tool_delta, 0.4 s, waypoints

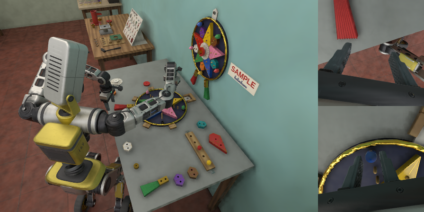R 97 843 1045, 10 98 14, 84 0 -55, 31. L -314 806 835, 0 100 0, -21 0 -98, 70. Base. Camera 900, 0 70 71, 100 0 0

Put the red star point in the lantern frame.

R475565453495497533500 L500500500500500500500 B500500500
